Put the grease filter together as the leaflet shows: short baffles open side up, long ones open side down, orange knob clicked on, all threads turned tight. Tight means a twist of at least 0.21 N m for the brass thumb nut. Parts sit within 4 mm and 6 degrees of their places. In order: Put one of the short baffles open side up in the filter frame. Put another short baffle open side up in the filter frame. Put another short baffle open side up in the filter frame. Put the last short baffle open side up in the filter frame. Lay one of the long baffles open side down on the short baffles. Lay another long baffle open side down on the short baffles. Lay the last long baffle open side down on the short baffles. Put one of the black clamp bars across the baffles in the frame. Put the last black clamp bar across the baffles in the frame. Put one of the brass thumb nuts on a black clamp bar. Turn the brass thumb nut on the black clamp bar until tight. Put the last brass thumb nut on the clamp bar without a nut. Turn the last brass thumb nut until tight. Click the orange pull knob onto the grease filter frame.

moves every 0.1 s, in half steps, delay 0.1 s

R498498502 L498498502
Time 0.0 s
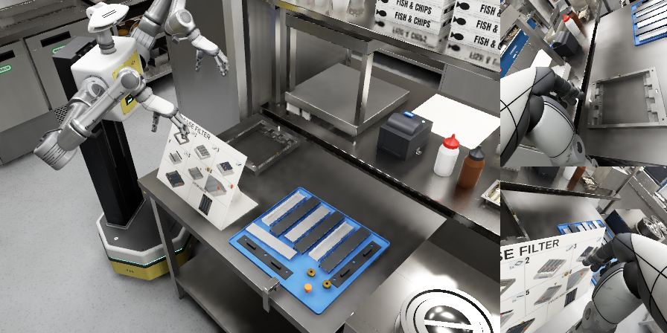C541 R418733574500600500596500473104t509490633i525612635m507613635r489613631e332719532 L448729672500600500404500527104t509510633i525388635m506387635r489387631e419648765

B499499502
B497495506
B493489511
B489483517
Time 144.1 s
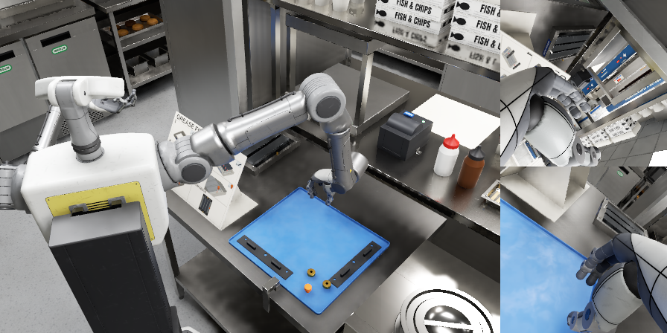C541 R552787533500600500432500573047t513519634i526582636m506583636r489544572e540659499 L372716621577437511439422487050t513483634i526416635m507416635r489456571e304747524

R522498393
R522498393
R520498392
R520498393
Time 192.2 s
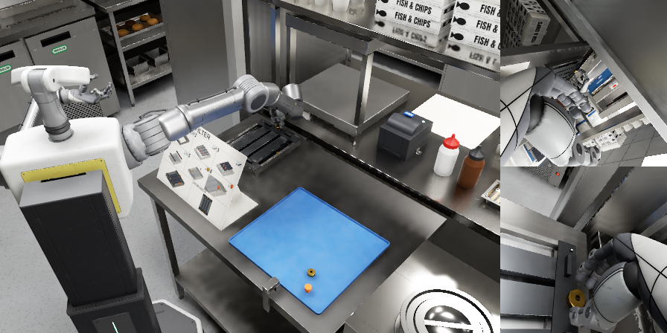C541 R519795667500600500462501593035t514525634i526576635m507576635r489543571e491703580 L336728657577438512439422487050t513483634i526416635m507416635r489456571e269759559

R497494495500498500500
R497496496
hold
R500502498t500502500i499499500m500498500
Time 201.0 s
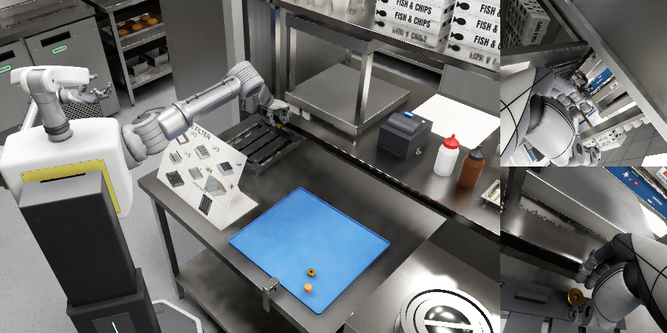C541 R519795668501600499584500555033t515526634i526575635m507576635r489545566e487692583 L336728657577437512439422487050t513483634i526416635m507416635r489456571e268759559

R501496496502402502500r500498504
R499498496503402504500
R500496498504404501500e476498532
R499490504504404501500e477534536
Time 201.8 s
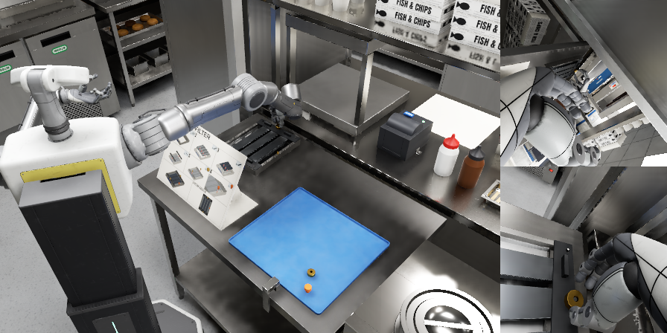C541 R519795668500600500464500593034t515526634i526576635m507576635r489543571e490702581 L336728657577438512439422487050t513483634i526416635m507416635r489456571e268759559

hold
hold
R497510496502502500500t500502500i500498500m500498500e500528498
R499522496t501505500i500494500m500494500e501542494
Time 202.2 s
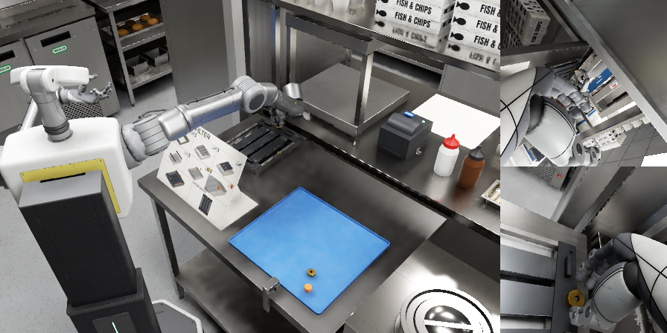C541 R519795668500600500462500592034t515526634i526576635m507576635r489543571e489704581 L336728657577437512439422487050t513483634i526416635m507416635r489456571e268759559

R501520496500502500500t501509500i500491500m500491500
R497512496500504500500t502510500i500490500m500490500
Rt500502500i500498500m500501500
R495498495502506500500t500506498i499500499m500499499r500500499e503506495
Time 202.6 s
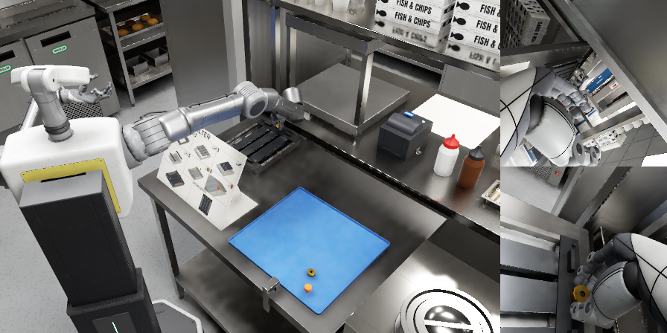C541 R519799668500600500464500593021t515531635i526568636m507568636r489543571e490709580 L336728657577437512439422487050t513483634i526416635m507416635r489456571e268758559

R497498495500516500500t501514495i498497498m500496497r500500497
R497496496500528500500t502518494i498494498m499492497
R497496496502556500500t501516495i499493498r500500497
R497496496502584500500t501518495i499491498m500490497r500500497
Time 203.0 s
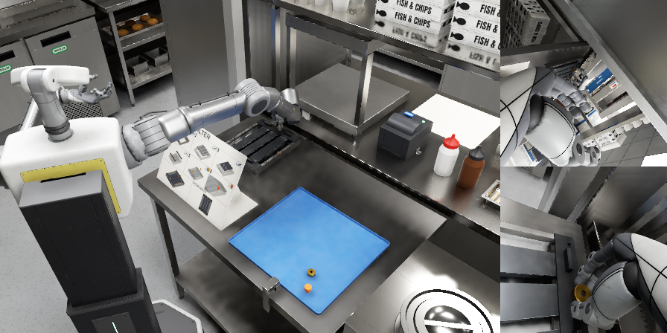C541 R519800668500600500480500598020t516533634i525568635m506569635r489543568e492705578 L336728657577437512439422487050t513483634i526416635m507416635r489456571e268759559

R496494499500596500500t501518495m500491497r500500497
R498494498500598500500t501518495r500500497e482462522
R498496498500598498500t501518494r500501497e479486527
R497496495498598498500t501519494r500501497
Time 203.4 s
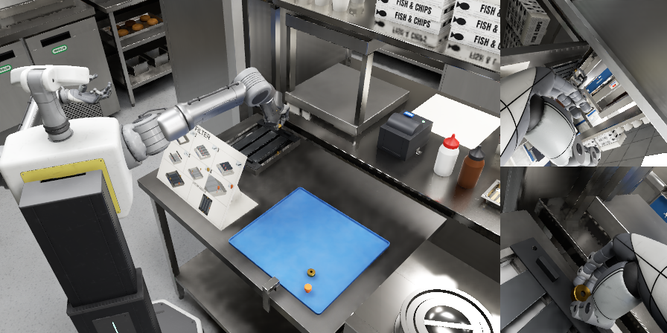C541 R519800668499600501549500587019t516533634i526567635m506568635r489543565e493694576 L336728657577437512439422487050t513483634i526416635m507416635r489456571e268758559

R497496495498598498500t501519494
R499496496500598498500t501517494r500501498
R499496496500598498500t500517494
R499494496498598498500t500517494r500501499
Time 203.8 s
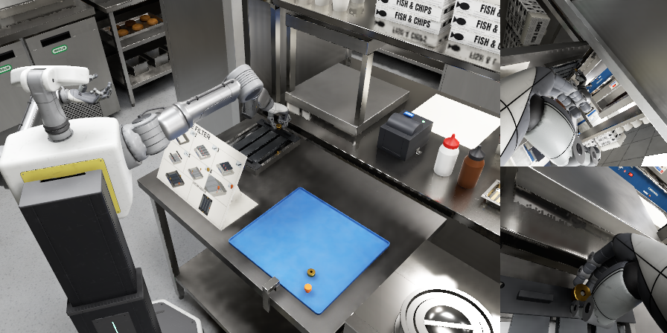C541 R519800668499600501595500532019t516533634i526568635m506568635r489545561e486695584 L336728657577437512439422487050t513483634i526416635m507416635r489456571e268759559

R499494494498592498500t500517494r500502499
R499494494498584498500t500518494
R497496495498562498500t500518494
R494496493500530498500t500518494
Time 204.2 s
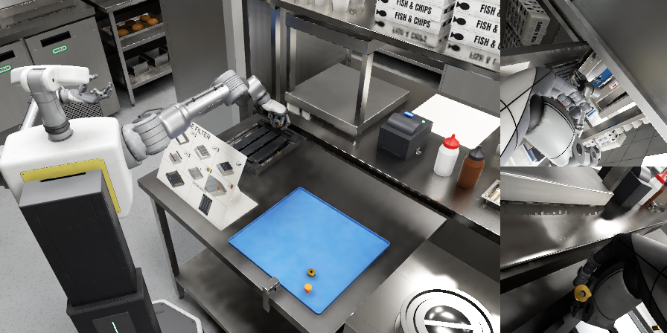C541 R519800669500600500595501468019t516533634i526568635m506568635r489547560e473707596 L336728657577437512439422487050t513483634i526416635m507416635r489456571e268759559

Rt500518494
Rt500518494
Rt500517494
R496494493500498500500t500509498i499496499m500496499
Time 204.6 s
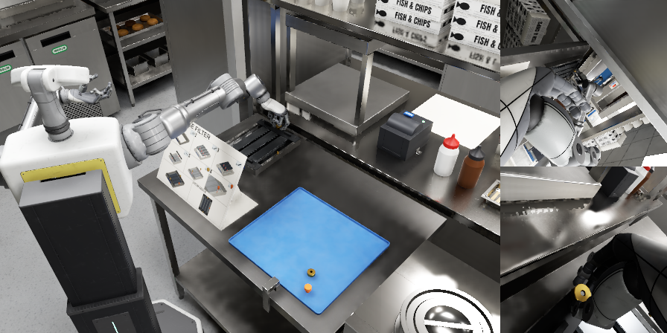C541 R519800668500600500592500461019t516533633i526568635m506568635r489547560e468711599 L336728657577437512439422487050t513483634i526416635m507416635r489456571e268759559

R497494495500496500500t500499500i500499500m500499500
R497486495500488500500i500501500m500501500
R497470495500476500500e524458489
R499466496500454500500t500499500m500501500e540436475
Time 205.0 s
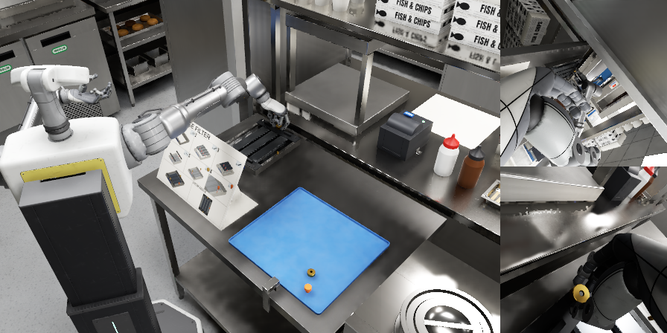C541 R519798668500600500594500467022t515531634i526570636m506569636r489547560e470709598 L336728657577437512439422487050t513483634i526416635m507416635r489456571e268759559

R499478496500426500500i500501500m500501500
R499494494500408500500t499495500i500506500m500505500r500498504
R497498496500402502500t499495500m500506500r500497507
R497498496501402504500r500497507
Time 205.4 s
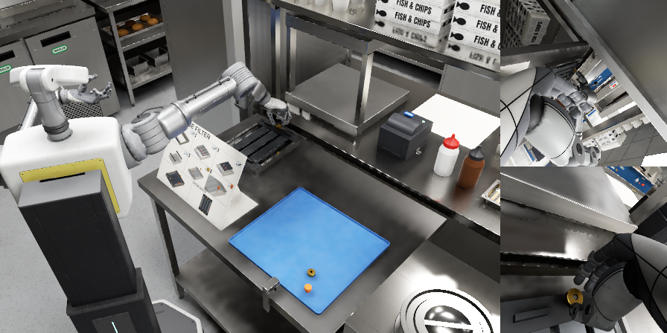C541 R519795668501600499597499523028t515529634i526573636m506573635r489545563e482695589 L336728657577437511439422487050t513483634i526416635m507416635r489456571e268758559

R497498496502400502500t500498501r500499506e544486448
R499498496502400502500r500500504
R499498494500402502500t500499500r500500503
R499498496500402502500
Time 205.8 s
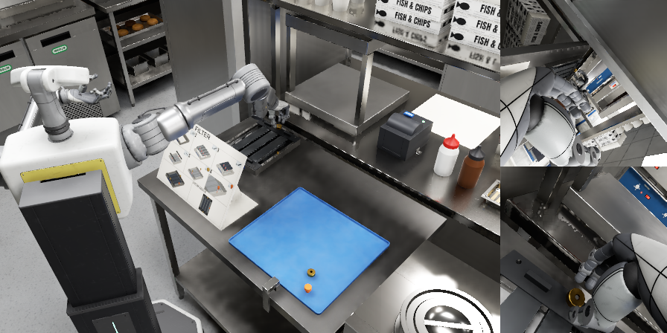C541 R518795668501600499557500582034t514526634i526575636m506576635r489544570e492691577 L336728657577437512439422487050t513483634i526416635m507416635r489456571e268759560

R500496500502400502500e481510525
R498490502504400501500e487544523
R497494496500400502500i499501500e490590519 Le503496505
R500500490498424502500
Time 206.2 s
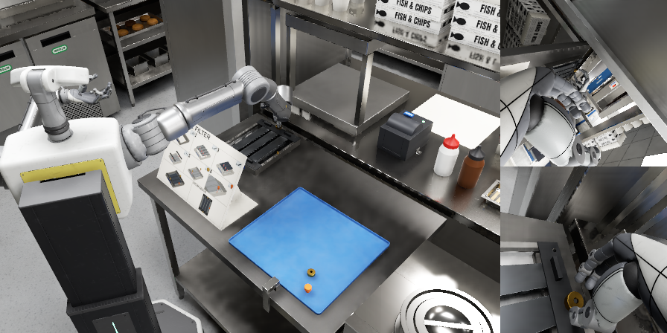C541 R518795669501600501486500599034t514525634i526575636m506576635r489543571e492694578 L336728657577437512439422487050t513483634i526416635m507416635r489456571e268759560

R500502490498464502500
R497498495500490502500
hold
hold
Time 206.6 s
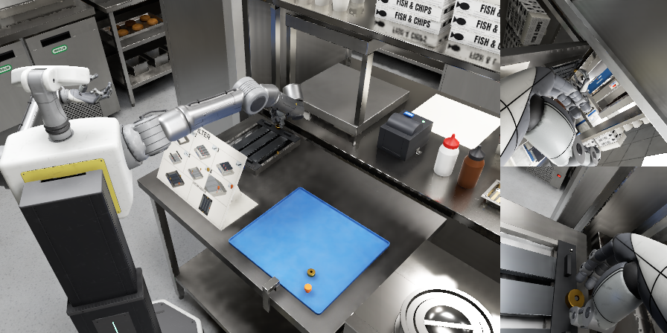C541 R519795668500600500461500592035t514525634i525576636m506576635r489543571e490705580 L336728657577437512439422487050t513483634i526416635m507416635r489456571e268759559

R499508494500502500500t500503500i500496500m501496500
R499520496t501506501i500493500m501493500e493536504
R499518496500502500500t501509501i500490500m500490500e496538501
R499510496500504500500t502510500i500489500e498528498
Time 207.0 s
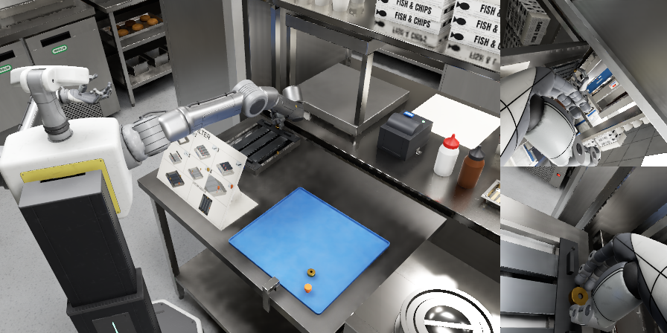C541 R519798668500600500462500593026t515529634i525571636m507571636r489543571e490708580 L336728657577437512439422487050t513483634i526416635m507416635r489456571e268758559

R497502495t500501500i500494500m500500499
R497500495500506500500t501508497i499497498m500496498r500500499
R497500495500516500500t502516495i499494497m500492497r500500497
R497498496502528500500t502522493i498491496m500489496
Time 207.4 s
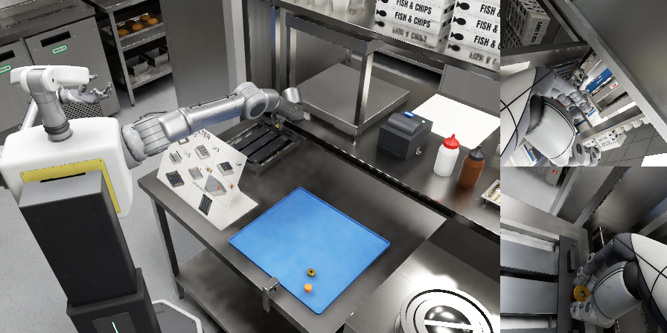C541 R519799668500600500467500594020t515532634i526568636m507569635r489543571e490709579 L336728657577437512439422487050t513483634i526416635m507416635r489456571e268758559

R497496496502556500500t502521493r500500497
R497496496500584500500t502520493r500500497
R495496497500596500500t502520493r500500497
R498494498500598498500t502520494r500500497
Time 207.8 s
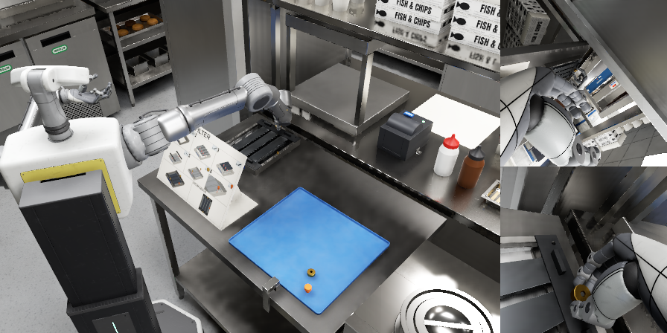C541 R519800668499600500514500599019t516533634i526567635m507568635r489543566e494699575 L336728657577437512439422487050t513483634i526416635m507416635r489456571e268758559

R498494498500598498500t502519494r500501497e471476537
R498494498500598498500t502519494r500501497e474500530
R498496492498598498500t502520493r500501497
R498496492498598498500t502520494r500501498
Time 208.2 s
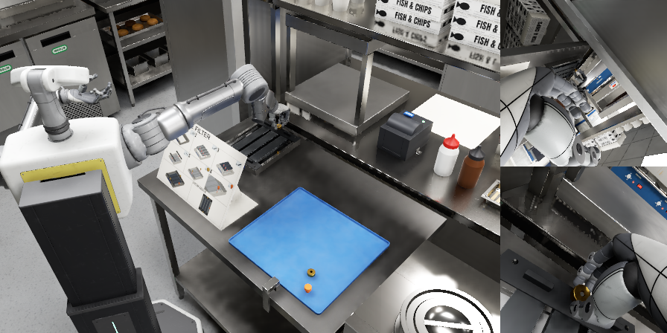C541 R519799668499600501577500564019t516533634i526568635m507568635r489544563e490693580 L336728657577437512439422487050t513483634i526416635m507416635r489456571e268759559

R499496494498598498500t501519494i498490497
R497496496498596498500t501519494r500502499
R497496496500590498500t501519494m499490496
R497494496500584498500t501519494
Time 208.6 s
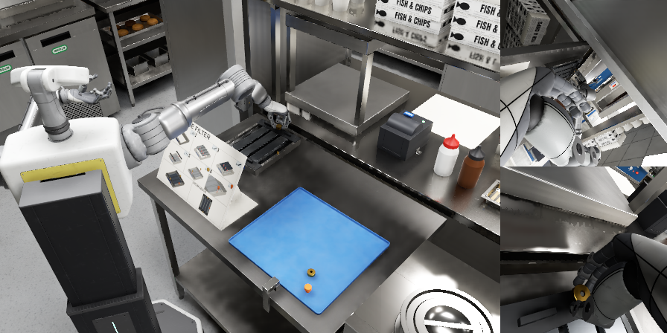C541 R519799668500600500600500497019t516533634i526568635m507568635r489546561e480699591 L336728657577437512439422487050t513483634i526416635m507416635r489456571e268759559

R497496495498562500500t501519494
R495496495498530500500t501520494
Rt501516495i498492498m500492497
Rt501518494i498491497m500491496
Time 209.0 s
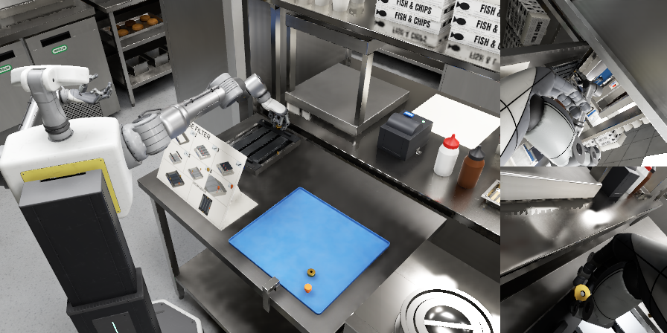C541 R519800668499600500592501461018t516533634i526568635m506568635r489547560e468711599 L336728657577437512439422487050t513483634i526416635m507416635r489456571e268759559

Rt501519494i498490497m500490496
Rt500510497i499494498m500495498
R494496493502496500500t500499500i500499500m500499500
R497486495502488500500i500501500m500501500
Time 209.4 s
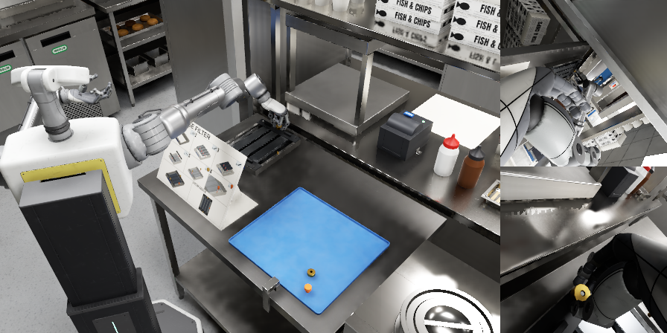C541 R519800668500600500592500462019t516533634i526569636m506569635r489547560e467712600 L336728657577437512439422487050t513483634i526416635m507416635r489456571e268759559

R497470495500476500500t500499500e521456492
R499466496500454500500t500499500i499500500m500501500
R499478496502426500500t500499500
R499492496502408500500t499495500i500505500m500504500r500498504
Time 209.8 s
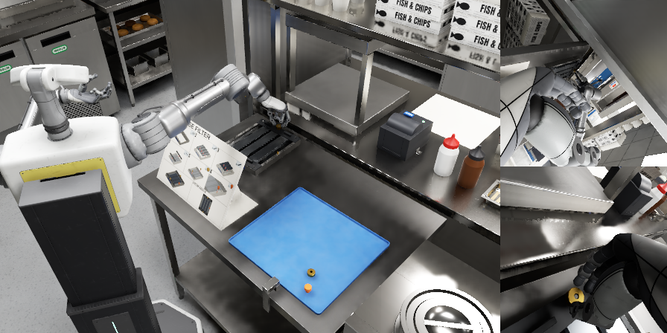C541 R519795668501600499599499487022t515532634i526570636m506570636r489547560e474701596 L336728657577437512439422487050t513483634i526416635m507416635r489456571e268758559

R497498496500402502500t499494500i500506500m500506500r500499506
R497500496501400504500r500499506
R498498498501402504500r500499506
R498496498502402502500
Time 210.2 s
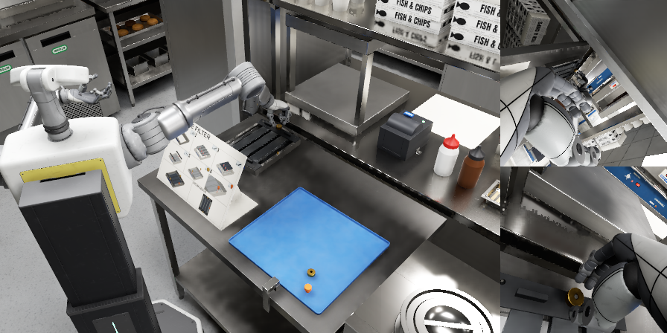C541 R519795668500600499583500556034t515526634i526576636m506576636r489545567e488692582 L336728657577437512439422487050t513483634i526416635m507416635r489456571e268758559

R499496496502400502500r500499503
R501498496502400502500r500499502
R502496500504404501500e478506531
R498492502504404501500e475532536
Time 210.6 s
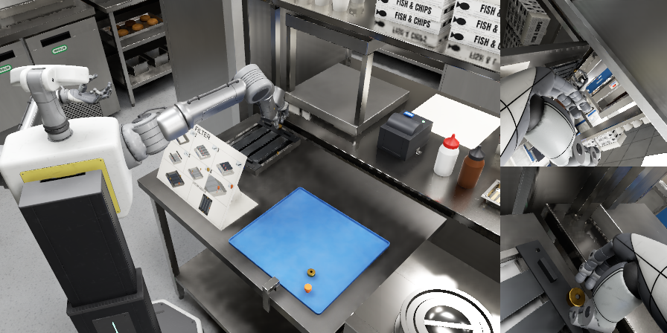C541 R519795668501600500524500597034t514526634i526576636m506576636r489544571e493691575 L336727657577437512439422486050t513483634i526416635m507416635r489456571e268758559

R496492501500402502500e483580526 Le505498505
R498498492498420502500e486600521
R501500487498458502500e486566513
Re491530508
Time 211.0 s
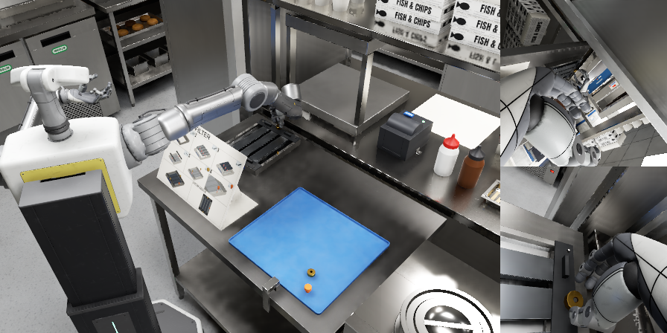C541 R519795668500600500463500593034t514526634i526576636m506576636r489543571e490702580 L336728657577438512439422487050t513483634i526416635m507416635r489456571e268758559

hold
hold
R497510496t500503500i500495499m500496499
R499522496500502500500t501506500i500491499m500493499e496540499
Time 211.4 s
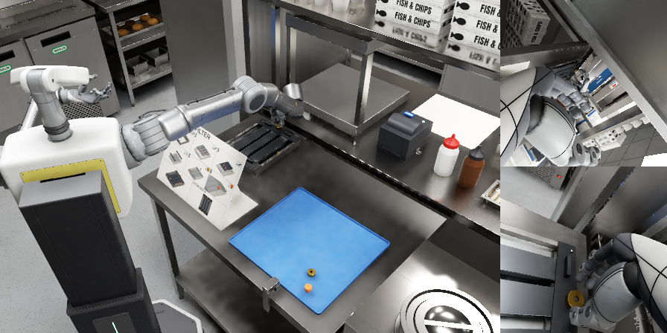C541 R519795668500600500462500592034t514526634i526576636m506576636r489543571e490704581 L336728657577437512439422487050t513483634i526416635m507416635r489456571e268759559

R497522496500504498500t501509500i500489500m500490500e500534498
R499512494t502510500i500490500m500489500e500524498
R497502495502502500500t500501500i500500499m500501500e498514500
R497500495500506500500t500508497i499499498m500499498r500500498e498510502
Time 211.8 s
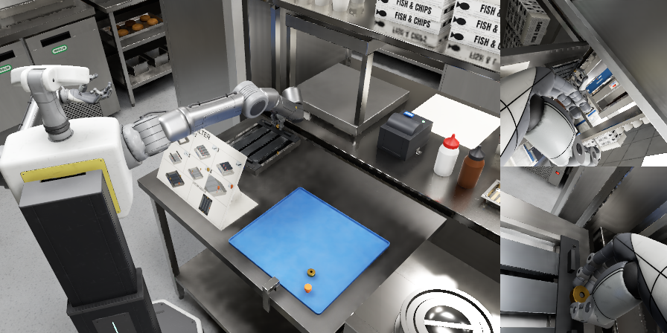C541 R519799668500600500463500593020t515531635i526567636m506568636r489543571e490709580 L336728657577437512439422487050t513483634i526416635m507416635r489456571e268758559

R497500496500516500500t501515495i498495497m500495496r500500497e503494495
R497498496500530500500t502519494i498492498m500492497r500500497
R497496496500556500500t501518494r500500497
R497496496502582500500t501518494i499490497m500492497r500500497
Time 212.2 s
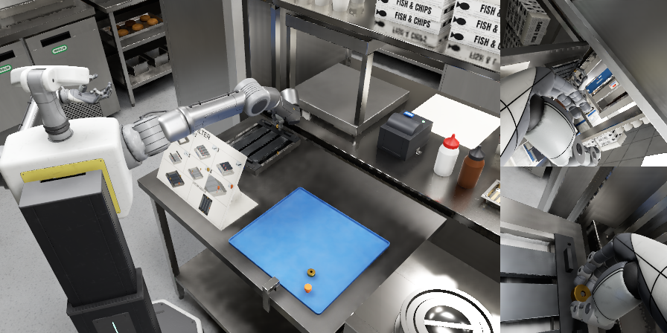C541 R519800668500600499480501598019t516533634i526567635m506568634r489543568e492705578 L336728657577437512439422487050t513483634i526416635m507416635r489456571e269759560

R495496497502596500500t501518494r500500497
R498494498502598500500t501518495r500501497e484462520
R498494498500598498500t501517495m500491497r500501497e479484527
R497496496498598498500t501518495i498492498r500501497
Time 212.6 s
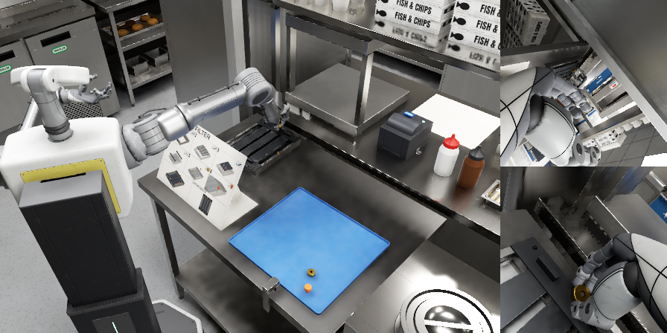C541 R519799668500600501549499587019t516532634i526566635m507568635r489544564e493694576 L336728657577437512439422487050t513483634i526416635m507416635r489456571e269758559

R497496495498598498500t501519494m500492497r500501497
R497496495500598498500t501518494
R497496496500600498500t501517494i497491497r500501499
R499496496498598498500t501517494r500502499
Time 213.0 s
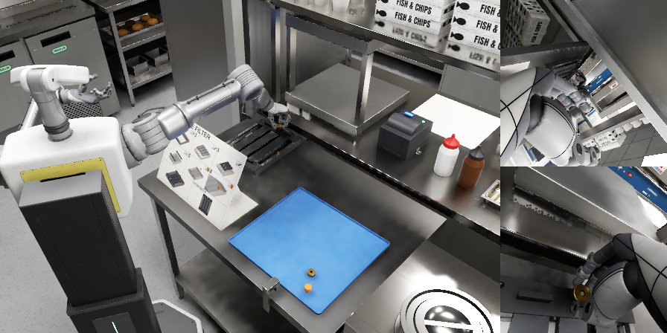C541 R519800668500600501595500532019t516533634i527567635m507569635r489545561e487695584 L336728657577437512439422487050t513483634i526416635m507416635r489456571e269758559

R497496496498590498500t501517495
R497496495498582498500t501518495
R496496493500562500500t501517495
R494496493500530500500t501518494
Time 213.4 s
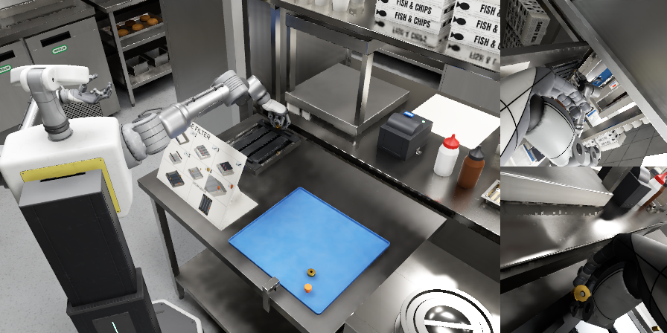C541 R519800668500600500595500469019t516533634i526567635m507568635r489547560e473707596 L336728657577437512439422487050t513483634i526416635m507416635r489456571e268758559

Rt501517494
Rt501517494
Rt501517495
Rt501517495
